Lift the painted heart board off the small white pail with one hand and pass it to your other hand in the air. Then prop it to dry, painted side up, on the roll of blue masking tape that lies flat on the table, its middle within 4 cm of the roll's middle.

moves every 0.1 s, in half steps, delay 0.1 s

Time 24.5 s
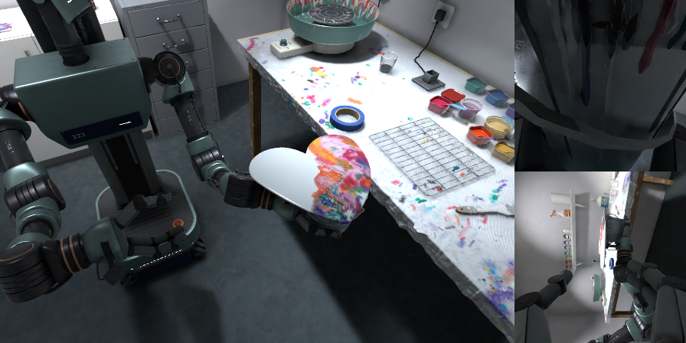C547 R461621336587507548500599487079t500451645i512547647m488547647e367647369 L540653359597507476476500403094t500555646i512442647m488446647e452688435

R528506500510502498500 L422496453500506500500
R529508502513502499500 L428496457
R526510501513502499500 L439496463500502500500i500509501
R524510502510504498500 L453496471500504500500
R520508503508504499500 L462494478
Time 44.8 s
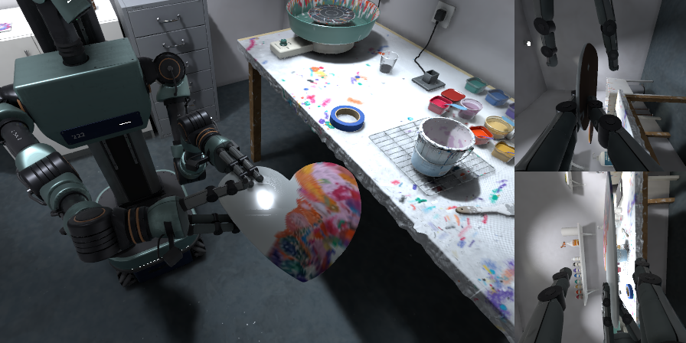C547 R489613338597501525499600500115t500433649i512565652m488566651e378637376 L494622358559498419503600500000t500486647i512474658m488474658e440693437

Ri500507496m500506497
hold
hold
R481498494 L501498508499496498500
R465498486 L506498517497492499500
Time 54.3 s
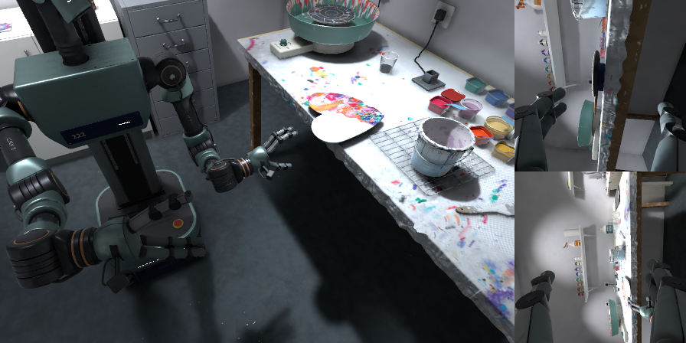C547 R470613327597501525499600500126t500424645i512574647m488574647e370645370 L523667435586495550505600502126t500589638i512443647m488443646e445706471

hold
Lt500501499
hold
hold
hold
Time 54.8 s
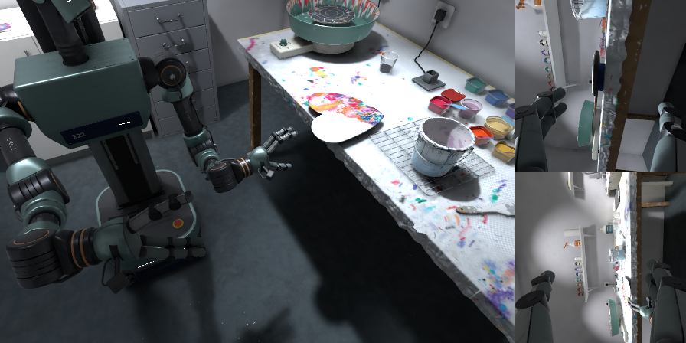C547 R470613327597501525499600500126t500424645i512574647m488574647e370645370 L523667435586495550505600502126t500590637i512443647m488443646e445706471

hold
hold
hold
Lt500499500
hold
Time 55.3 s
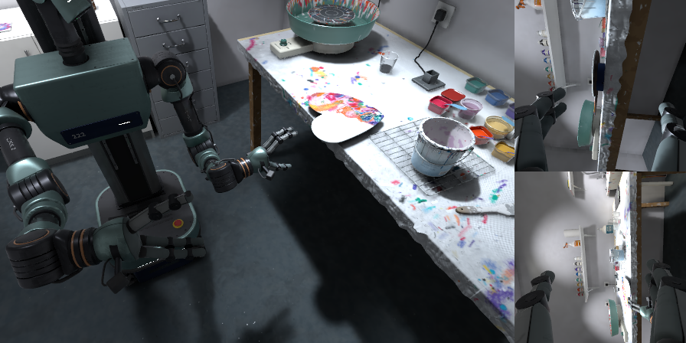C547 R470613327597501525499600500126t500424645i512574647m488574647e370645370 L523667435586495550505600502126t500590637i512443647m488443646e445706471

Lt500499501
Lt500498502
hold
Lt500501500
Lt500502499
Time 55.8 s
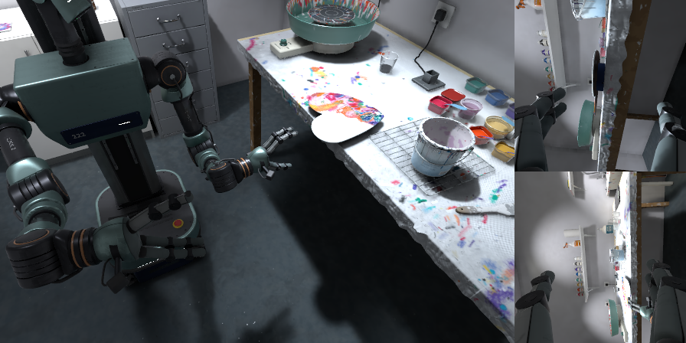C547 R470613327597501525499600500126t500424645i512574647m488574647e370645370 L523667435586495550505600502126t500588639i512443647m488443646e445706471

hold
Lt500501499
hold
hold
hold
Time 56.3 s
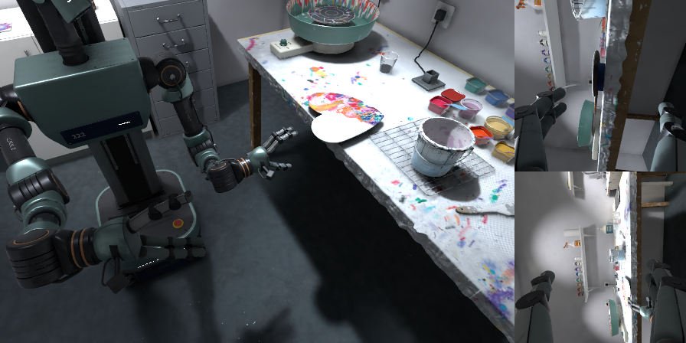C547 R470613327597501525499600500126t500424645i512574647m488574647e370645370 L523667435586495550505600502126t500590637i512443647m488443646e445706471

hold
hold
hold
hold
hold
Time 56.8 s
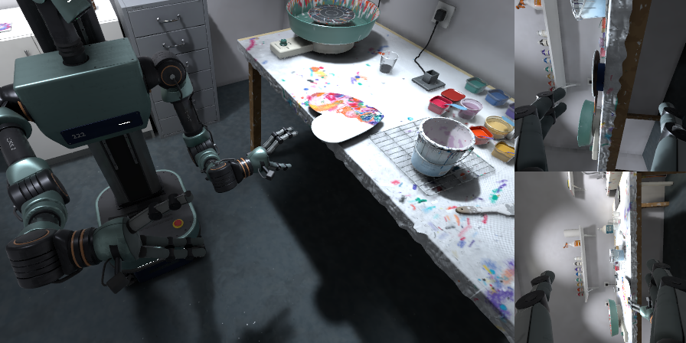C547 R470613327597501525499600500126t500424645i512574647m488574647e370645370 L523667435586495550505600502126t500590637i512443647m488443646e445706471

done
